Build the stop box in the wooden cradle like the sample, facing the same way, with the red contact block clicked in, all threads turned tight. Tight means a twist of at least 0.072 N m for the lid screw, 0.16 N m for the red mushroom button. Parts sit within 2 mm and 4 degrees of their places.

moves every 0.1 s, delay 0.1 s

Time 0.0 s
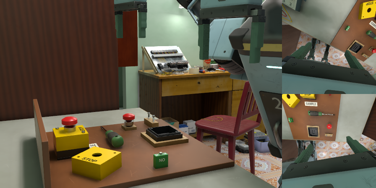C511 R492501492499600500439500580110e547462543 L543513404500600500439500579110e584477341

hold
B497503500
B489510500
B480518500
B472524500
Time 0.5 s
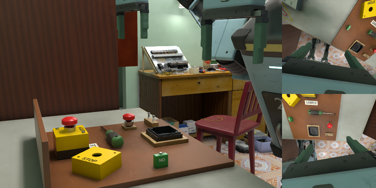C511 R495501491500600500439500580110e549462543 L546514404501600500439501579110e587477341

B469527500
B471525500
B477520500
B486512500
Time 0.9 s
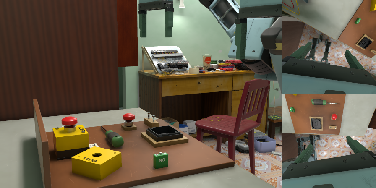C511 R513500490499600500439500580110e566462542 L564513403500600500439500579110e603477340

hold
hold
hold
hold
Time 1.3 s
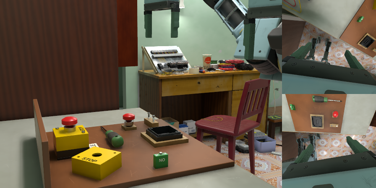C511 R515501490499600500439500580110e571462542 L566513403500600500439501579110e608477340

hold
hold
hold
R490508498500511500460
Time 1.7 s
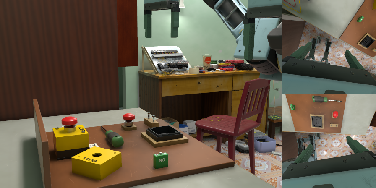C511 R515501490499600500439500580110e570462542 L566513403500600500439500579110e608477340

R481515495500523500460
R470522491500534500460e479497488
R462527489500542500460e471499484
R459530489500545500460e468501482
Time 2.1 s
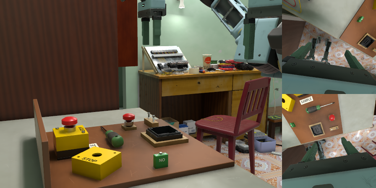C511 R506508487500600500475500597071e566460538 L566513403500600500439500579110e608477340

R459528489500545500472e470498478
R458527489500546501500e470498475
R458527489500546501500e469503475
R458528489500547501500e468505472
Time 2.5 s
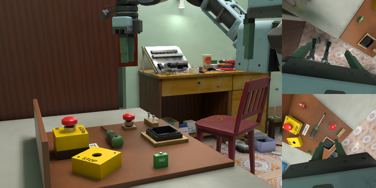C511 R487520482500600500542500591036e552460528 L566513403500600500439500579110e608477340

R457528489500546501500e468510472
R458527488500546501500e467515473
R458528489500547501500e467518472
R458528489500546501500e468522472
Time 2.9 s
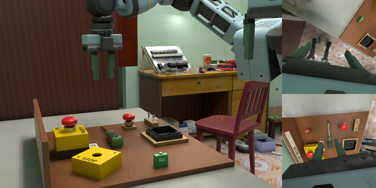C511 R469532477500600500591500542036e537464516 L566513403500600500439501579110e608477340

R459529488500546501500e470527472
R460531489499547501500e470532472
R462533490500546501500e473535471
R465536490500546501500e476537469
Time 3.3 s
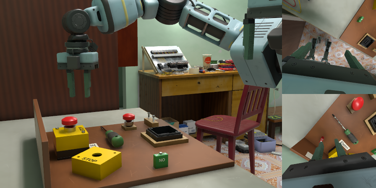C511 R452545473501600499597499474036e523476503 L566513403500600500439500579110e608477340

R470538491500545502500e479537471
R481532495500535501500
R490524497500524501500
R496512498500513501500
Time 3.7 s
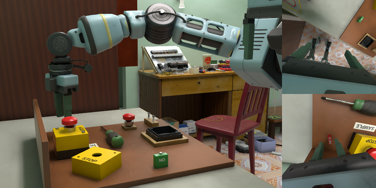C511 R441560470501600500566499425036e514491491 L566513403500600500439501579110e608477340

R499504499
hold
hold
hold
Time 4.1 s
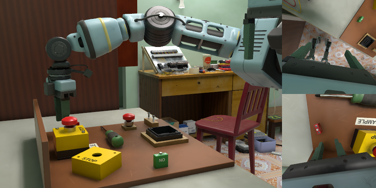C511 R440563469500600500560500420036e513493490 L566513403500600500439500579110e608477340

hold
hold
R504498509499499500500
R508497520499498500500
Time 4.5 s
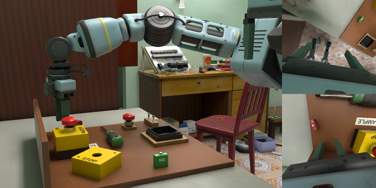C511 R441562470500600499561500421036e513493490 L566513403500600500439500579110e608477340

R512496530500496500500
R515496533500495500500
R512500527499496500500
R508504518
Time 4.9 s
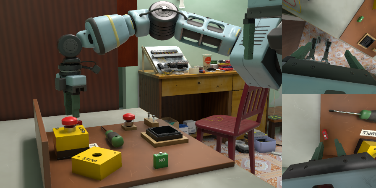C511 R446561482499600499565499424036e517488502 L566513403500600500439500579110e608477340

R504504509500499499500
hold
hold
hold
R500507500
